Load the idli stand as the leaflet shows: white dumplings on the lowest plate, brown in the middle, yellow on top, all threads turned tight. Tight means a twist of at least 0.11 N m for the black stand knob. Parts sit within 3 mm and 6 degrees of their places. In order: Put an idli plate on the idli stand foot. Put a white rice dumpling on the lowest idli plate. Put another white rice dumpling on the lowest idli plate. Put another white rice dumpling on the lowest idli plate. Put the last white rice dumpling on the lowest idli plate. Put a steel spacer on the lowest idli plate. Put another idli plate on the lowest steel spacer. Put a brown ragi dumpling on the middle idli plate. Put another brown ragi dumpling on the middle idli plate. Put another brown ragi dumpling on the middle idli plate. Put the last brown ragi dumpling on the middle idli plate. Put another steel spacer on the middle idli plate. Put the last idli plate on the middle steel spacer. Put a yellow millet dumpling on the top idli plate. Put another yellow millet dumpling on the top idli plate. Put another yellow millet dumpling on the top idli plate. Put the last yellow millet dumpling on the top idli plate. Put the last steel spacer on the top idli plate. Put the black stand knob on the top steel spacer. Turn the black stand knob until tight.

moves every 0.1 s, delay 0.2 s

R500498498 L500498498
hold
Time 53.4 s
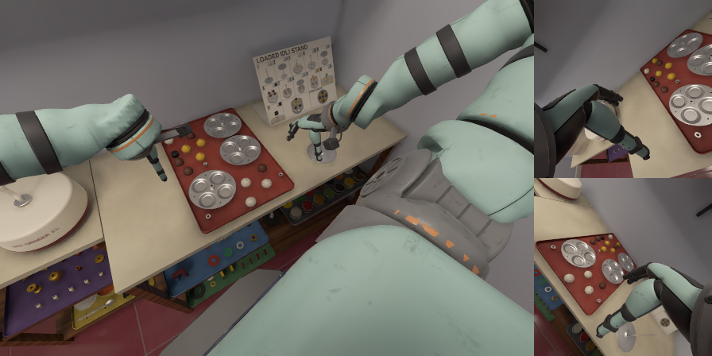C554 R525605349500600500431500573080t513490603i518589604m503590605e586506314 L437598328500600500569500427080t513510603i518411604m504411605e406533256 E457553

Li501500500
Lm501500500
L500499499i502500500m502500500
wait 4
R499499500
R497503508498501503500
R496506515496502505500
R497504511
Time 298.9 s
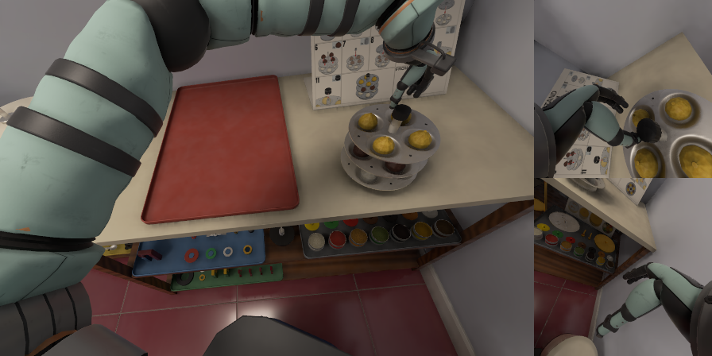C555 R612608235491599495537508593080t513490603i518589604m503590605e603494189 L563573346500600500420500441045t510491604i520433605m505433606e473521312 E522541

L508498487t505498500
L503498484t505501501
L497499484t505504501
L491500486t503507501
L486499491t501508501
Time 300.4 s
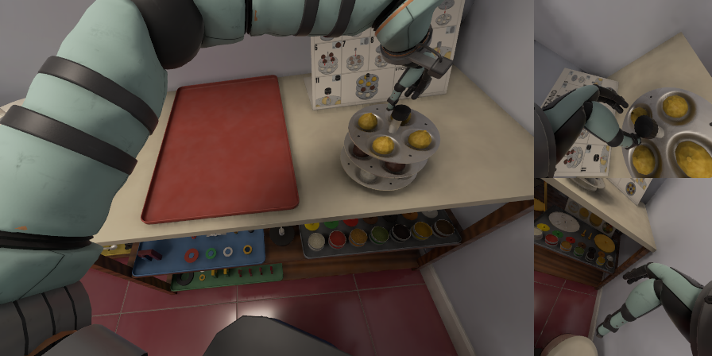C555 R612608235491599496537508593080t513490603i518589604m503590605e603494189 L561574345500600500420500441046t509492604i520433605m505433606e471521313 E522541

L512499492t504497500
L508499487t506498501
L503499484t507501501
L497499483t507505501
L490499485t505508501
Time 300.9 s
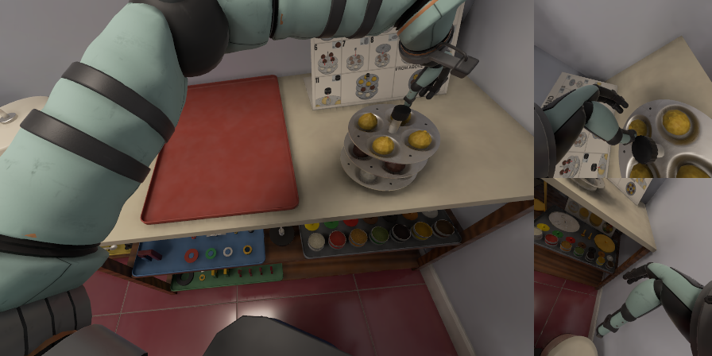C555 R612608235491599495537508593080t513490603i518589604m503590605e602494188 L567573341500600500420500441037t511482604i520433605m505433606e475521310 E522541

L486499491t502509501
L484499496t499509500
L484499502t497507500
L486499506t496505500
L490499509t495502500
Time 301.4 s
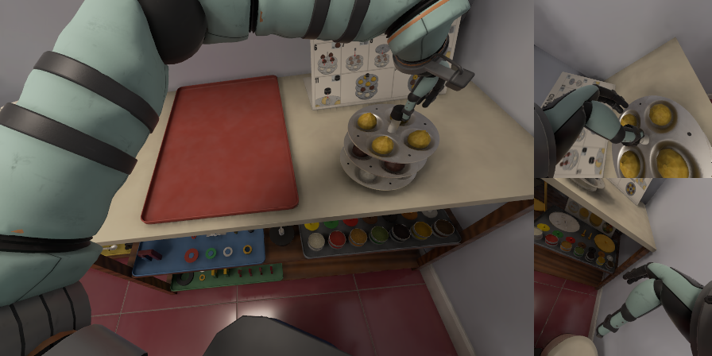C555 R612608235491599496537508593080t513490603i518589604m503590605e603494189 L561574338501600500420501440046t518492605i520433605m505433606e469518312 E522541

L494498512t495499500
L499498512t496497499
L503499511t497496499
L503499512t499495500
L500498510t500495500
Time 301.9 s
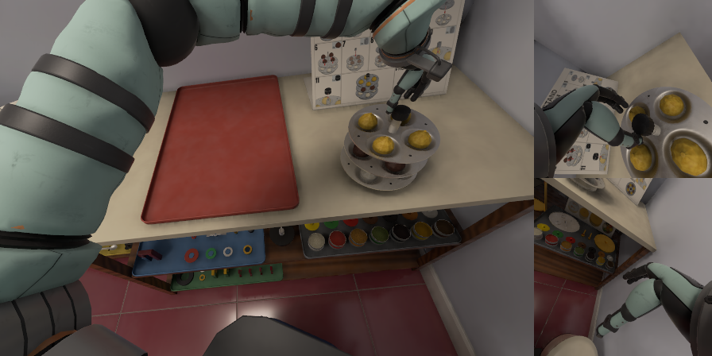C555 R612608235491599496537508593080t513490603i518589604m503590605e603494189 L560574344500600500420500441048t511493604i520433605m505433606e469520313 E522541

L493498502t501497500
L487498493t501499500
L488498486
L492498482
L499498482t501500500
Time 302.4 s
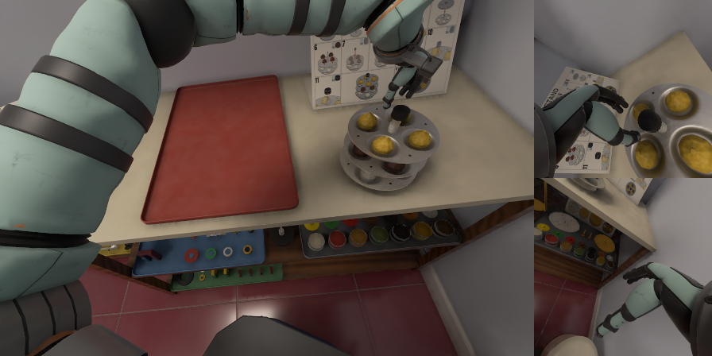C555 R612608235491599496537508593080t513490603i518589604m503590605e603494189 L557574345500600500420500440043t512489604i520433605m505433606e467520314 E522541

L505499484
L504499490
hold
hold
hold
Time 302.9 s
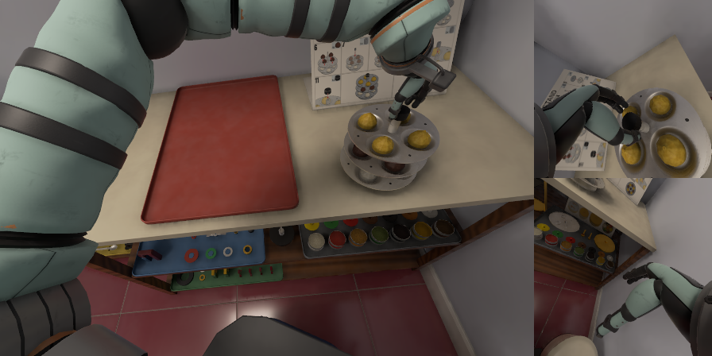C555 R612608235491599496537508593080t513490603i518589604m503590605e603494189 L558574338500600500420500440043t513489604i520433605m505433606e466517313 E522541

hold
L497501497500488500500t500497500i500503500m500503500
L496504495500474500500i500501500m500502499
L497502496500465500500t500493500i499503500m500504499
L499499497500460500500t500499500i500501500m500501500
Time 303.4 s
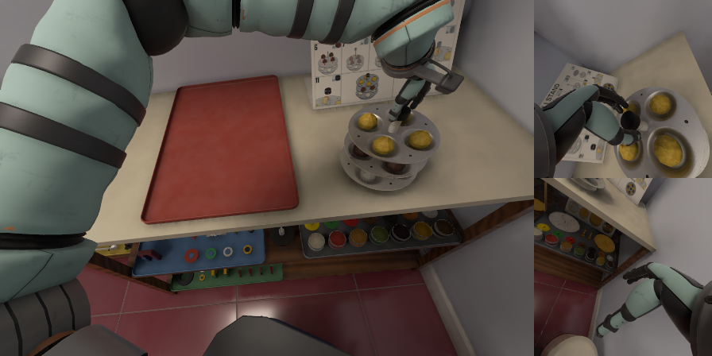C555 R612608235491599495537508593080t513490603i518589604m503590605e603494189 L557575337500600500433500426040t513487604i520434605m505434605e468514311 E522541

L499498499500458501500t500496500i500503500m500502500
L499498500501459501500t500501500i500501500m500501500
L500498499501463500500
L499498499501469500500
L498499499501482500500
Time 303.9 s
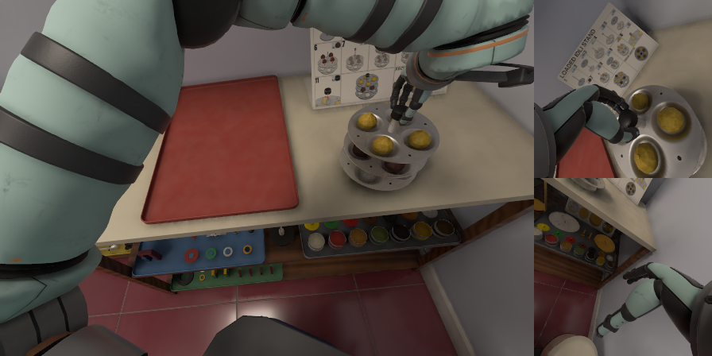C555 R612608235491599496537508593080t513490603i518589604m503590605e602494189 L557575337500600500501500400035t513484604i520436605m505437605e485511301 E522541

L499499498
hold
hold
Lt500498500i500503500m500502500
L499498500t500492500i500508500m500508500
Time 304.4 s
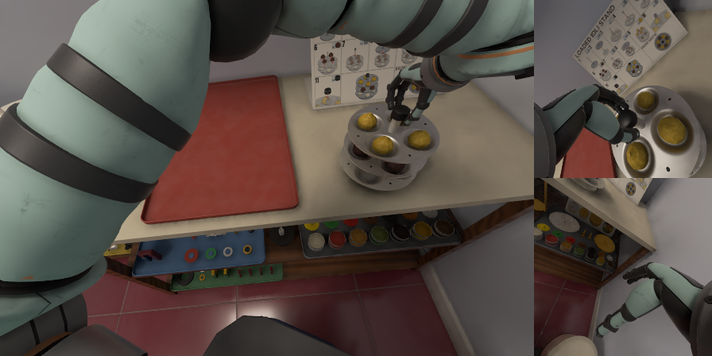C555 R612608235491599496537508593080t513490603i518589604m503590605e603494189 L557575337500600500517500401036t513485604i520436605m505437605e489512298 E522541

Lt500498500i500501500m500501500
Lt500492499i500503499m500503499
Lt501488497i499505499m500505498
Lt501483496i499509498m500508498
Lt501489497i499506499m500506499
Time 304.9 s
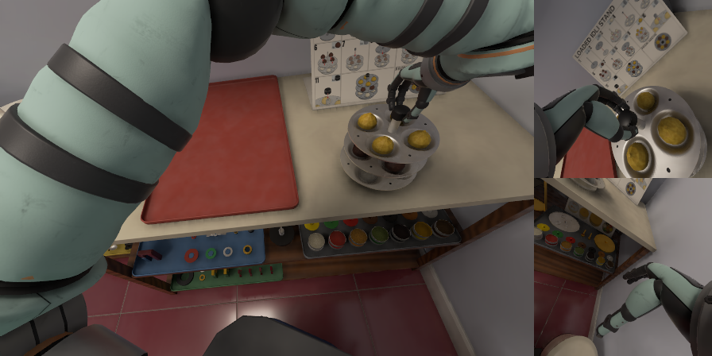C555 R612608235491599496537508593080t513490603i518589604m503590605e603494189 L557575337500600500516500401025t513478604i520441605m505441604e489512298 E522541

Lt501488497i499506499m500507499
Lm500507498
Lt501487497i500507499
L498499499499501500500
L498499499499508500500t501486496i499507498
L498499499500516500500m499507498
L498499499500521500500t501486496
L498499499500525500500t501485495i499508498m500508497
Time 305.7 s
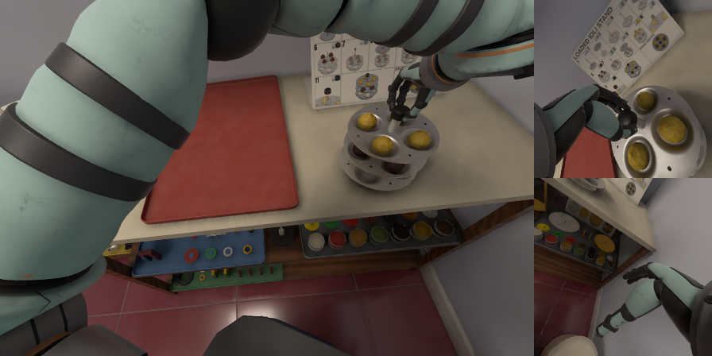C555 R612608235491599496537508593080t513490603i518589604m503590605e602494189 L557575337500600500508500400023t513478604i520443605m506442605e486511300 E522541

L498499500500526500500t501484495
L498499500500526500500
L498499500500526500500
L498499500499526499500
L498499500499527499500
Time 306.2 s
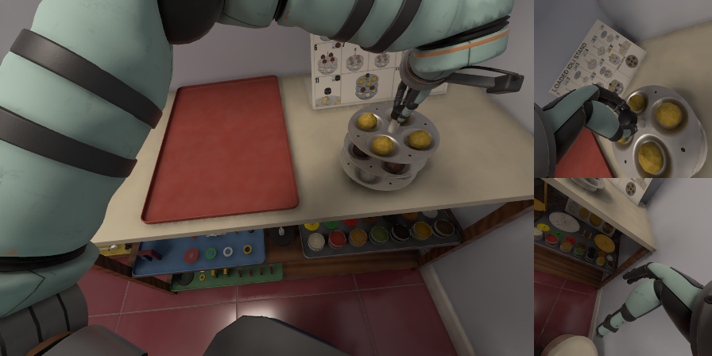C555 R612608235491599496537508593080t513490603i518589604m503590605e603494189 L557575337499600501461500408022t513477604i520442605m506442605e475511307 E522541

L498499499500527500500
L498499500500526500500
L498499500499525500500
L498499500500523500500
L498499500500519499500t500488496i499506498m500506498
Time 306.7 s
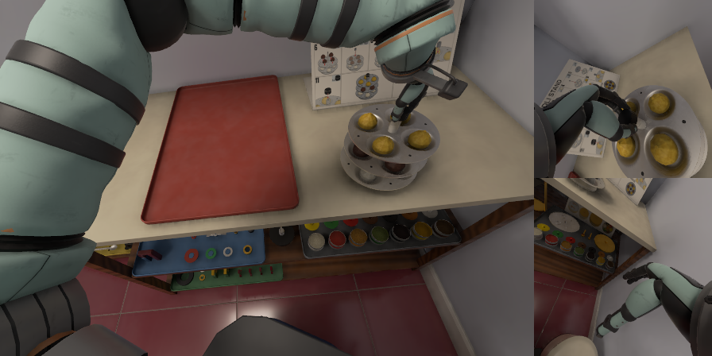C555 R612608235491599496537508593080t513490603i518589604m503590605e603494189 L557575337500600500421500438022t513477604i520442605m506442605e465517313 E522541

L498499500499511499500t500496499i500502499m500502499
L498498500499501500500t500501500i500499500m500499500
L499498499500488500500t500501500i500499500m500499500
L499498499500477500500t500502500i500498500m500498500
L499498499500469500500t500502500i500498500m500498500
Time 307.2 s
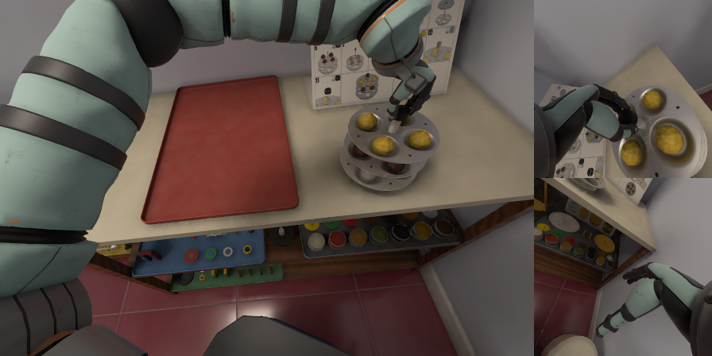C555 R612608235491599496537508593080t513490603i518589604m503590605e603494189 L557575337500600500411500454025t514479604i521441605m506441605e464518314 E522541

L499499498500464500500t500503500i500496500m500496500
L500498499501462500500t500503500i500498500m500498500
L500498499501461500500t500503500i500498500
L499498499500461500500t500503500
L499498499500462501500m500499500
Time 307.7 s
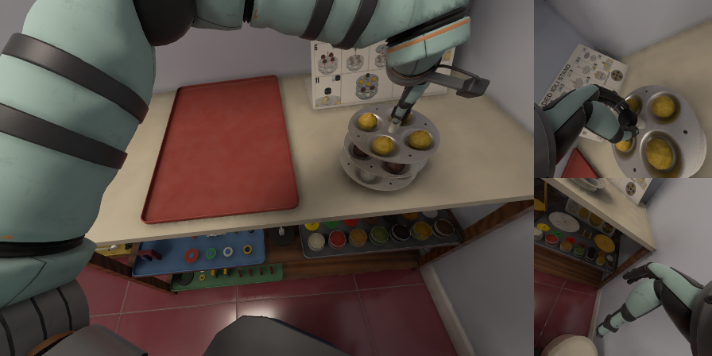C555 R612608235491599496537508593080t513490603i518589604m503590605e603494189 L557575337500600500449500414032t513482604i521437605m506437605e472512308 E522541

L499498499501466501500
L500498498501473500500
L499498498500484500500
hold
hold
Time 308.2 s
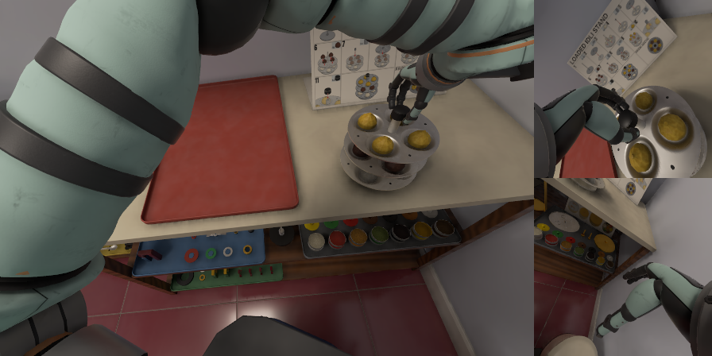C555 R612608235491599496537508593080t513490603i518589604m503590605e602494189 L557575337500600500514500401035t513485604i521437605m506436605e489512298 E522541

hold
Lt500498500i499502500m500502500
Lt500495500i499508500m500508500
Li500507500m500510500
Li500504500m500504500
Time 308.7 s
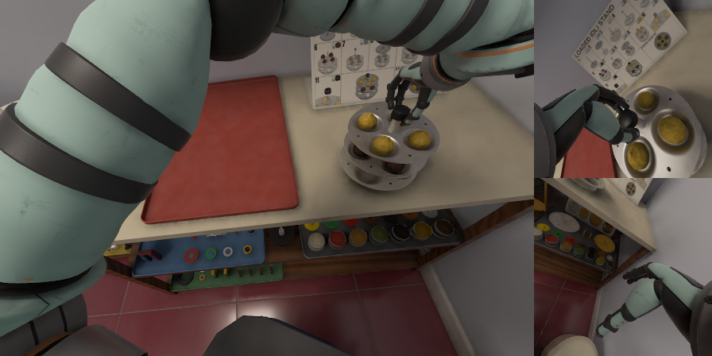C555 R612608235491599496537508593080t513490603i518589604m503590605e603494189 L557575337500600500516500401035t513484604i520437605m506437605e489512298 E522541

Lt499497500i500498500m500499500
L499499498500501500500t500498500i500502500m500502499
L499499498501508500500t500491498i499506499m499506498
L498500499500515500500t501485496i499510498m499511497
L498499499500521500500t501484495i499510497
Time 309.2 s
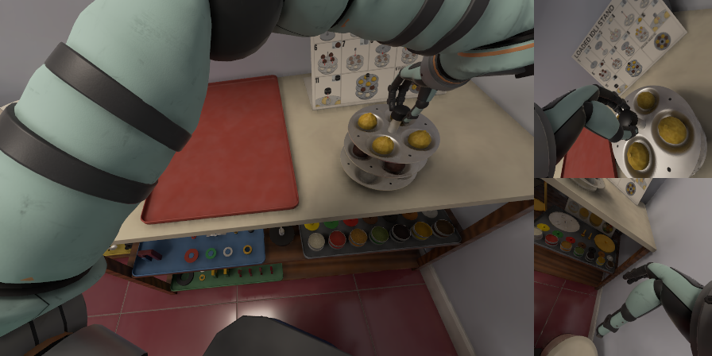C555 R612608235491599496537508593080t513490603i518589604m503590605e603494189 L557575337500600500514500401026t513480604i520441605m506441605e488511298 E522541

L498499499500525500500t501484496i499511497m500511497
L498499499500526500500
L498499499499526500500
L498499499499526500500
L498499499500527499500
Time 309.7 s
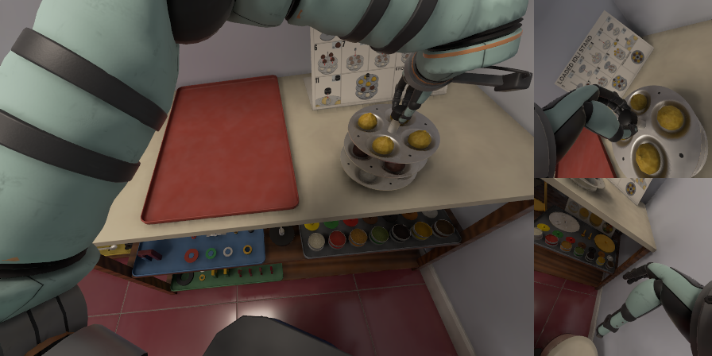C555 R612608235491599496537508593080t513490603i518589604m503590605e603494189 L557575337499600501471501404022t513478604i521443605m505443605e477510305 E522541

L498499499500527499500
L498499499499526500500
L498499499499526500500
L498499499500526500500
L497499499500523500500
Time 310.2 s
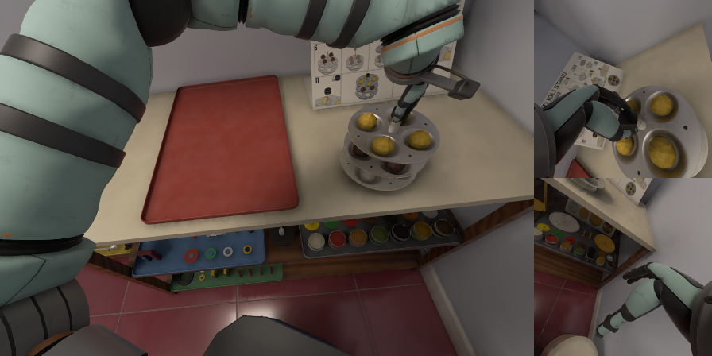C555 R612608235491599496537508593080t513490603i518589604m503590605e603494189 L557575337500600500428500431022t513478604i521443605m505443605e467515312 E522541

L497499499499518500500t501488496i498507498m500508497
L498499499499510499500t500496499i499502499m500503499
L498498499499501499500t500501500i500499500m500499500
L498498499500489500500t500501500
L498499499500477500500t500502500i500499500m500498500
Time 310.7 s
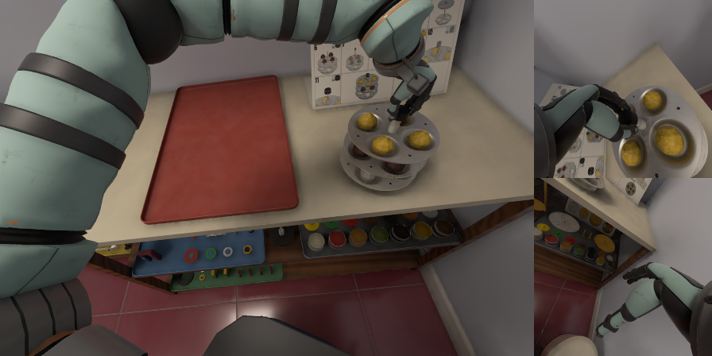C555 R612608235491599496537508593080t513490603i518589604m503590605e603494189 L557575337500600500409500457024t514479604i520442605m505443606e463519314 E522541

L499498499500469500500t500502500i500498500m500498500
L499498498500464500500t500505500i500496500m500495500
L499498499500461500500i500496500m500495499
L500498500500461500500m500497499
L500498500501461501500i499499500
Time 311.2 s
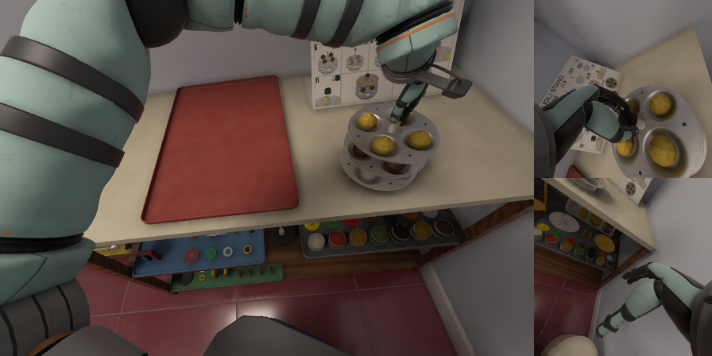C555 R612608235491599496537508593080t513490603i518589604m503590605e603494189 L557575336500600500442500418032t513483604i521438605m505438606e472511308 E522541

L499498499501462501500m500501500
L499498498501466500500t499500500
L499498498500472500500
L499498499500484500500
hold
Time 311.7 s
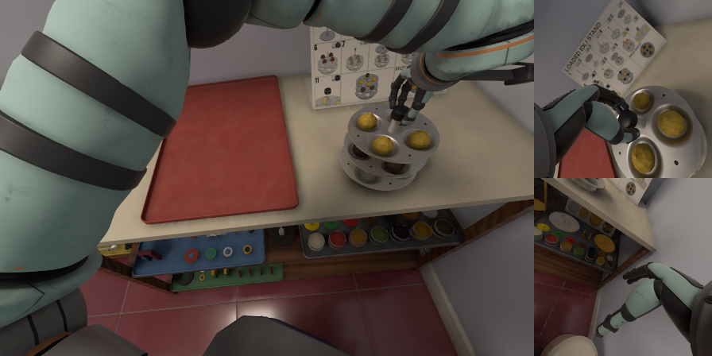C555 R612608235491599496537508593080t513490603i518589604m503590605e602494189 L557575337500600500507500400036t513485604i520437605m505436605e488511298 E522541

hold
hold
Lt500495500i500505500m500505500
Lt500490500i500510500m500510500
Lt501496500i500502500m500502500
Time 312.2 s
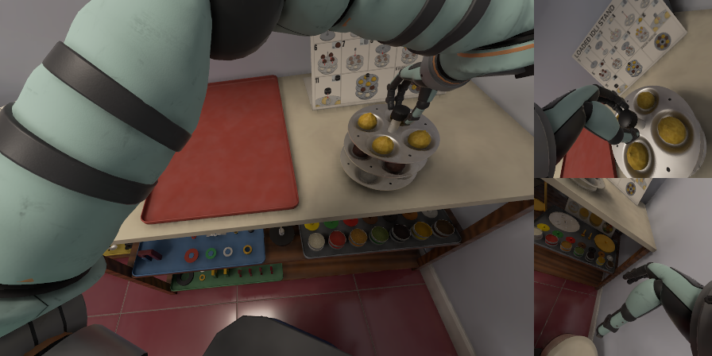C555 R612608235491599496537508593080t513490603i518589604m503590605e603494189 L557575337500600500516500401035t512485604i520437605m505437605e489511297 E522541

Lt501491498i499504499m500504498
Lt502485496i499506498m500506497
L498499499500501500500t501484495i499508498m500507497
L498499499500508500500t501484496i499509498m500509498
L498499499500516500500t500490498i499507499m500506499
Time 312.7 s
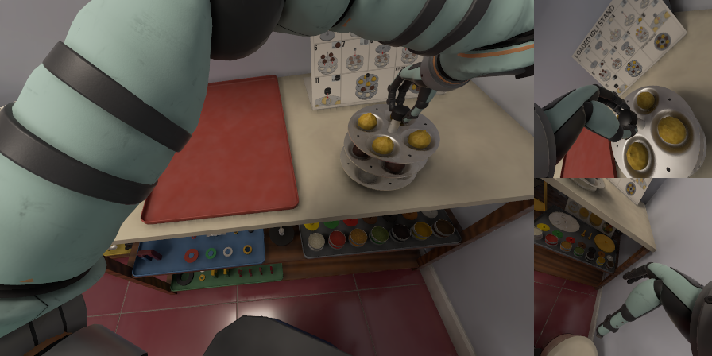C555 R612608235491599496537508593080t513490603i518589604m503590605e603494189 L557575337500600500516500401023t513478604i520442605m505441605e489511297 E522541

L498499500500521500500
L498499499500525500500t500489497m500507498
L498499499500526500500t500486496i500507498
L498499499500526500500t500484495i499508497m499508497
L498499499500527500500i499509497m499509497
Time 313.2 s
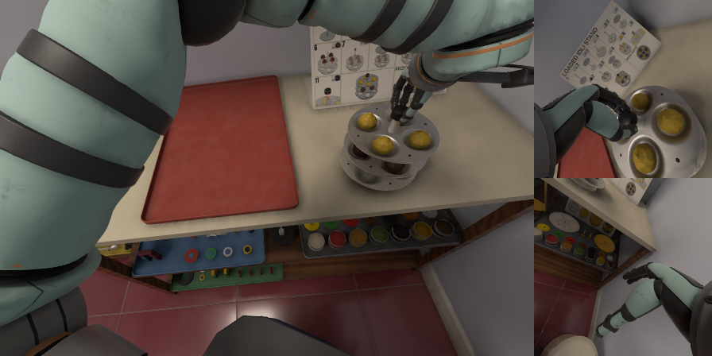C555 R612608235491599496537508593080t513490603i518589604m503590605e603494189 L557575337500600500480500402023t513478604i520442605m506442605e480510303 E522541

L498499500500527500500t500484495
L497499500499526499500
L497499500499526499500
L498499500500527500500
L498499500500526500500
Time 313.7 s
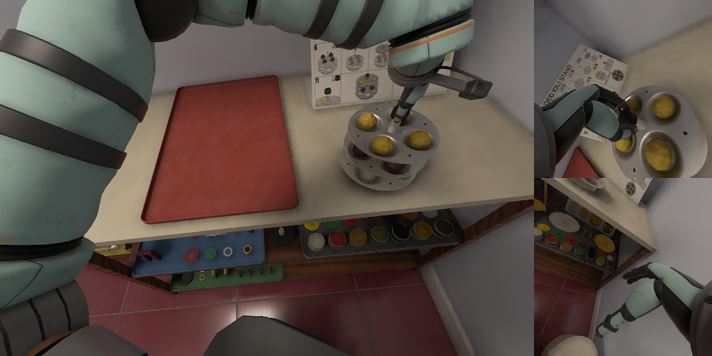C555 R612608235491599496537508593080t513490603i518589604m503590605e603494189 L557575337500600500435500424023t513477604i520442605m505442605e468513310 E522541

L498499500500523500500
L498499500500519499500t500488497i499506499m500506498
L498498500499511499500t500496499i500502499m500502499
L498498500499502500500t500501500i500499500m500499500
L499498500500489500500t499501500i500499500m500499500
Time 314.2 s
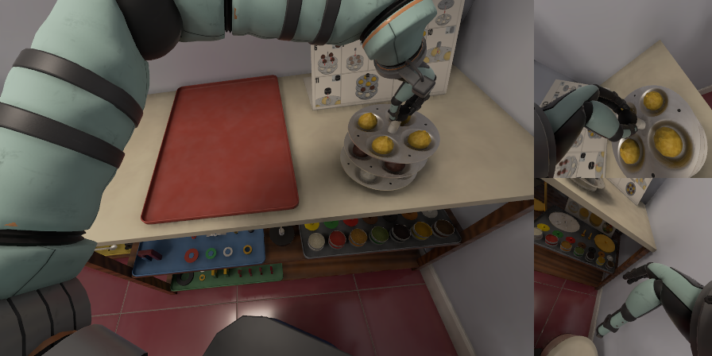C555 R612608235491599496537508593080t513490603i518589604m503590605e603494189 L557575337500600501410501457023t514478604i520442605m505442605e463519315 E522541

L499498499500477500500t499502500i500499500m500498500
L499498499500469500500t499502500i500498500m500498500
L499499498500464500500t500503500i500497500m500497500
L499499499500462500500t500503500
L500498499501461500500t500503500
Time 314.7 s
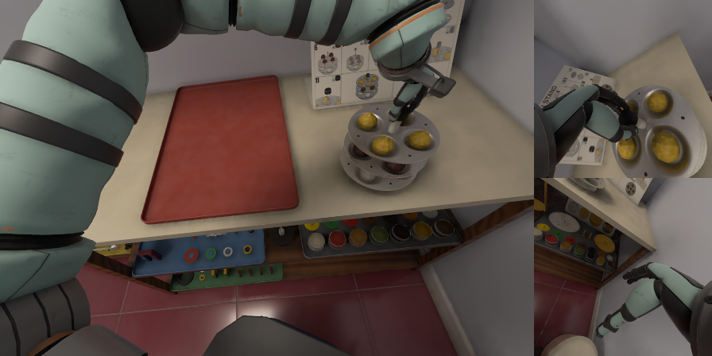C555 R612608235491599496537508593080t513490603i518589604m503590605e603494189 L557575337500600500431500428029t513480604i520439605m505439605e470512310 E522541

L500498499501461501500t500503500
L499498499500462501500i500499500
L499498499501466500500m501499500
L499498499501472500500
L499499498500484500500
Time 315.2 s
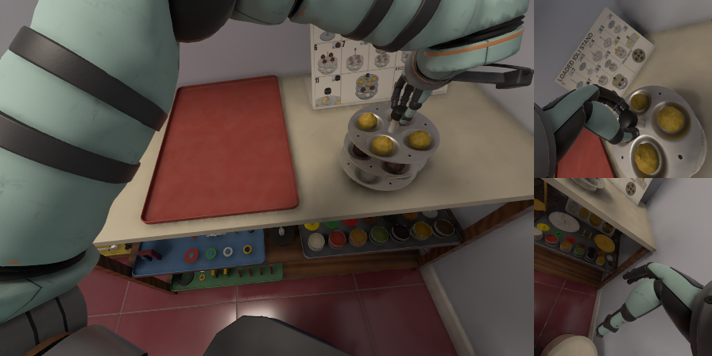C555 R612608235491599496537508593080t513490603i518589604m503590605e602494189 L557575337500600499496499400035t513484604i520437605m505437605e486510299 E522541

hold
hold
L498498499
Lt500498500i500502500m500503500
Lt500495500i500508500m500508500
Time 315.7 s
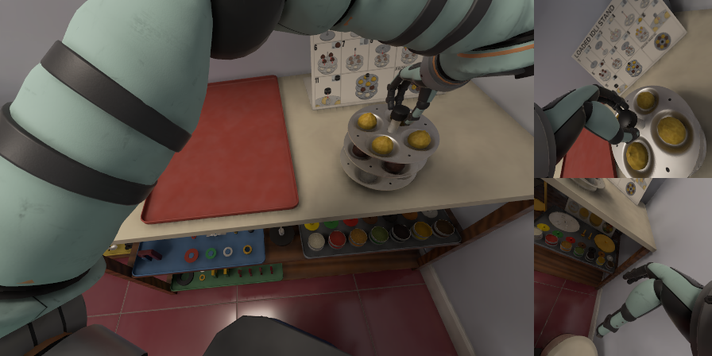C555 R612608235491599496537508593080t513490603i518589604m503590605e603494189 L557575337500600500516500401035t513485604i520437605m506436605e490511297 E522541

Li500510500m500505500
Li500504500
Lt500497501i500498500m500499500
hold
Lt500496500
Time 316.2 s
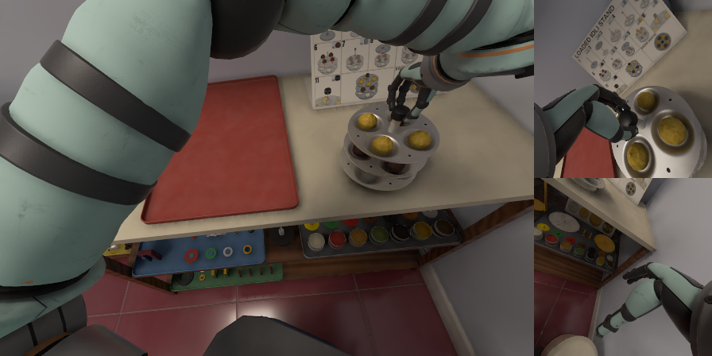C555 R612608235491599495537508593080t513490603i518589604m503590605e603494189 L557575337500600500516500401026t513480604i520442605m506441605e490511297 E522541

Lt500497499i500503500m500503499
Lt500490497i499507499m499507498
Lt501484495i499510498m499510497
Lt501482495i499509498m499510497
Lt501482494i499509497m500510497
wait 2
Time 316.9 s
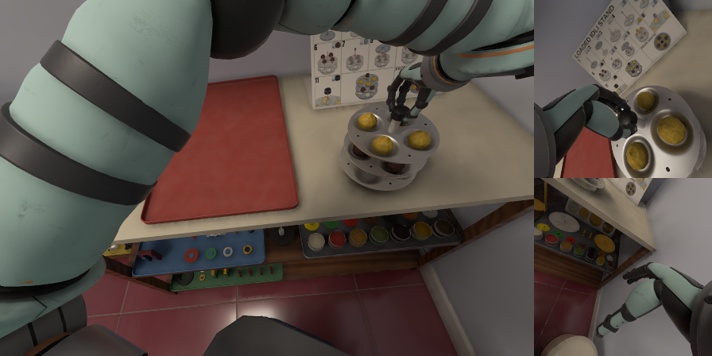C555 R612608235491599496537508593080t513490603i518589604m503590605e603494189 L557575337500600500516500401022t513477604i521442605m505441605e490511297 E522541

L498498499500501500500i498509498
L498500499500506500500
L499501499500513500500
L498501499500518500500
L498501500500520500500
L498500500500521500500
L498500499500522500500
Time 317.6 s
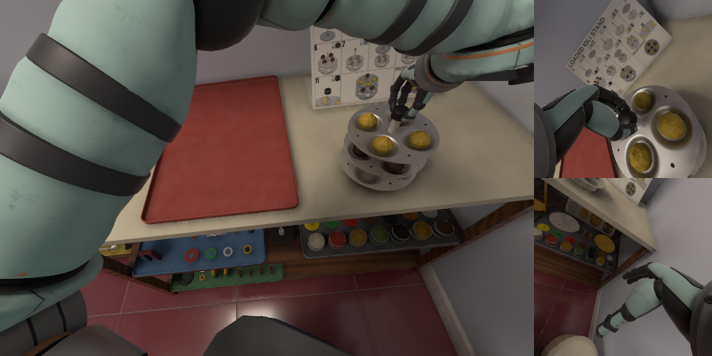C555 R612608235491599496537508593080t513490603i518589604m503590605e603494189 L557575337500600500495500400022t514477604i520442605m505441605e484510301 E522541

L498500499500520500500
L498500500499516500500
L499500500499509500500
L499500499500503500500t498483495
hold
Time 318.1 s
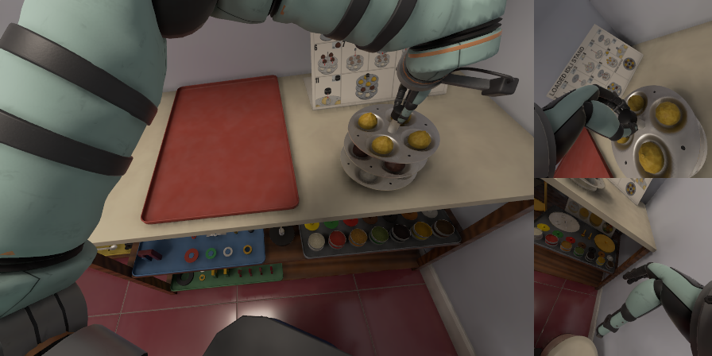C555 R612608235491599496537508593080t513490603i518589604m503590605e603494189 L557575337500600500462500407022t515477604i520442605m505442605e476510305 E522541

hold
L498500499500505500500
L498500499500510500500t497482494
L498500499500514500500
L498501499500515500500
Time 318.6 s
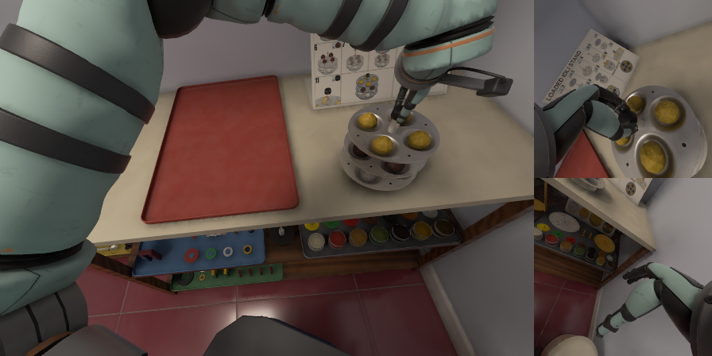C555 R612608235491599496537508593080t513490603i518589604m503590605e603494189 L557575337500600501457501410022t515477604i519442605m505442605e474510306 E522541

L498501500499514500500
L498500500499512500500
L498500499500507500500
Lt497483494
hold
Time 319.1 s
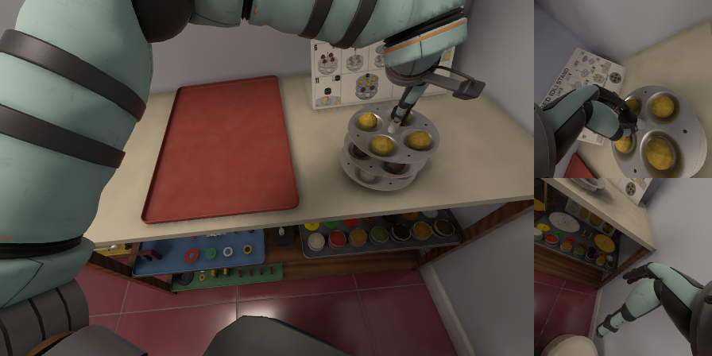C555 R612608235491599496537508593080t513490603i518589604m503590605e603494189 L557575337500600500437500423022t514477604i519442605m505442605e470512309 E522541

hold
L498500500500506500500
L498500500500512500500
L498500500500514500500t496483495
L498501500500513500500
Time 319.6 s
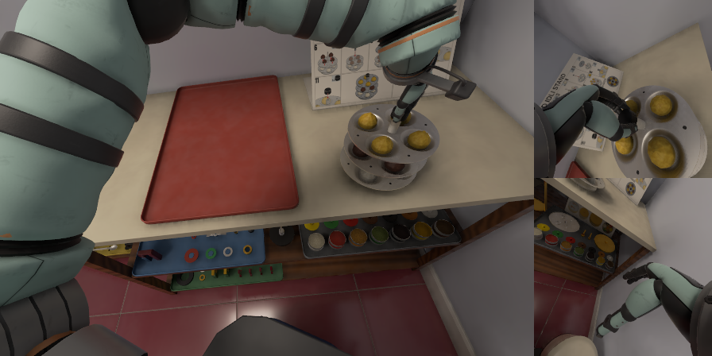C555 R612608235491599496537508593080t513490603i518589604m503590605e603494189 L557575337500600501430501429022t514477604i519442605m505442605e468513311 E522541

L498500500500509500500
hold
hold
Lt496487496i500507498m500506498
Lt499495499i500502499m500502499
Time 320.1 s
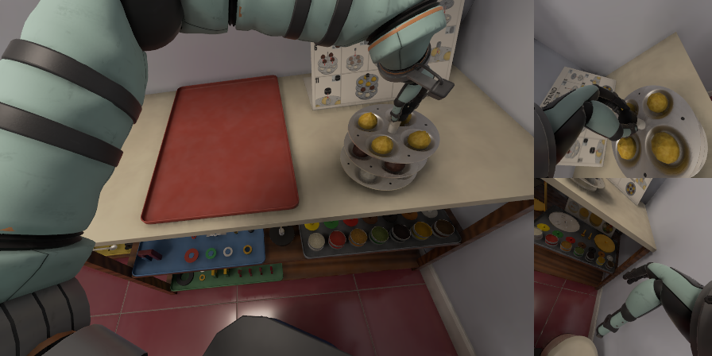C555 R612608235491599496537508593080t513490603i518589604m503590605e603494189 L557575337500600501421501438023t514477604i520442605m505442605e466514312 E522541

Lt500501500i500499500m500499500
Lt500501500i500499500m500499500
Lt499502500i500498500m500498500
L499500499t499502500i500498500m500498500
Lm500498500
Lm500499500
Lt500502500
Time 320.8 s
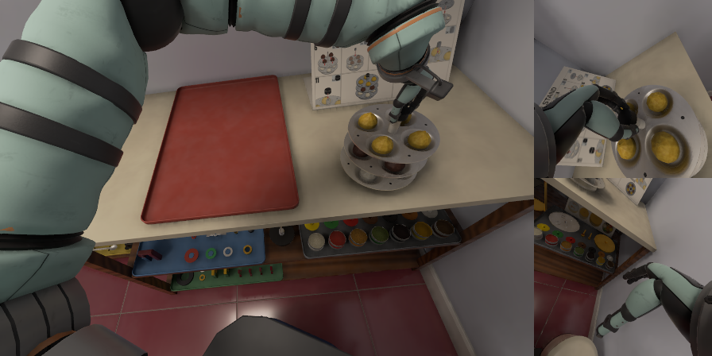C555 R612608235491599496537508593080t513490603i518589604m503590605e603494189 L557576337500600501421500439028t514480604i520439605m505439605e466515312 E522541

Lt499502500m500501500
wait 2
L499497499500488500500t499503500i500498500m500497500
L499496499499474500500
L500496498500466500500i500498500
L500497498500461500500
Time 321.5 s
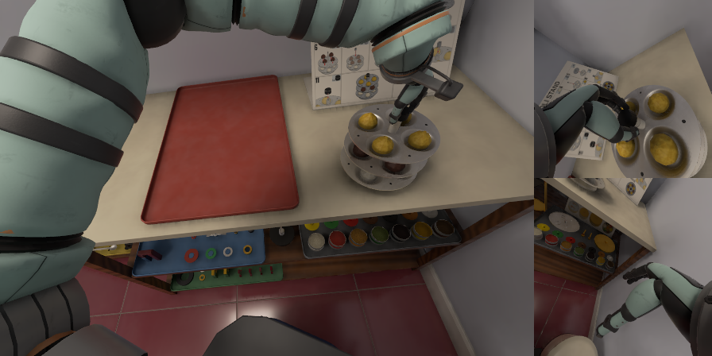C555 R612608235491599495537508593080t513490603i518589604m503590605e603494189 L557575336500600500434500425034t513484604i520437605m505437605e470512309 E522541

L499498499500459500500
L499499500501459500500
L499499500501464501500
L499498499501470501500
L499498498501483500500
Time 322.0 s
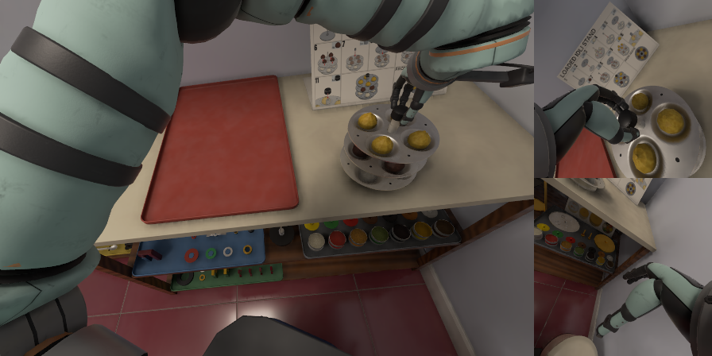C555 R612608235491599496537508593080t513490603i518589604m503590605e603494189 L557575337500600499501499400036t513485604i520437605m505436605e486510299 E522541

hold
L498499499500499500500
hold
hold
Lt500497500i500502500m500503500
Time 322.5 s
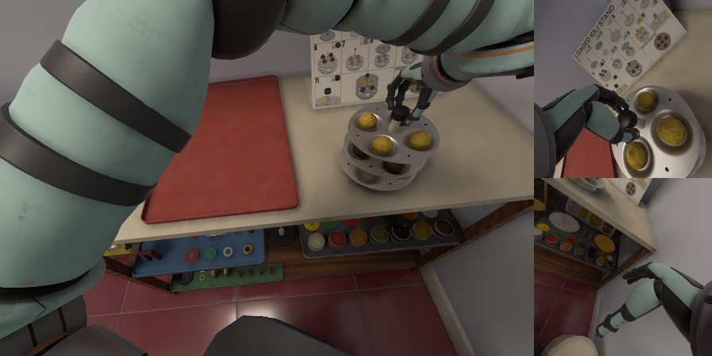C555 R612608235491599496537508593080t513490603i518589604m503590605e603494189 L558575336500600500516500401036t513485604i520437605m505436605e490511297 E522541

Lt500495500i500508500m500508500
L498498500t500495500i500505500m500505500
Lt500495500i500505500
Lt500496500i500499500m500499500
Lt500501500i500501500m500501500
Lt500494498i500504499m500505498
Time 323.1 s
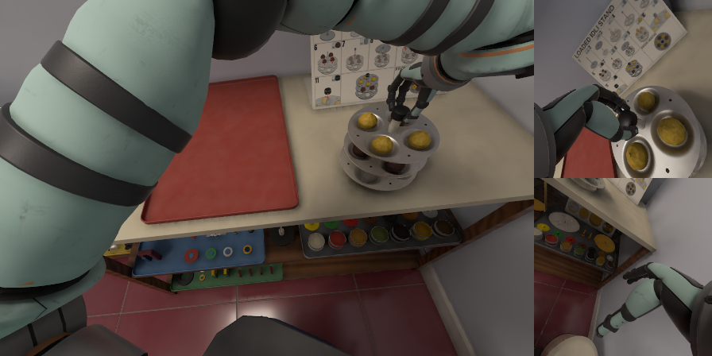C555 R612608235491599496537508593080t513490603i518589604m503590605e602494189 L557575337500600500516500401026t513479605i520441606m505440606e490511297 E522541

Lt501487496i499509498m500509497
Lt502482494i499510497m500510496
Lt501483495m500509497
Li499509498m500509497
hold
L498498499500501500500
L498499498500506500500
L498501498500513500500
L498501499500518500500
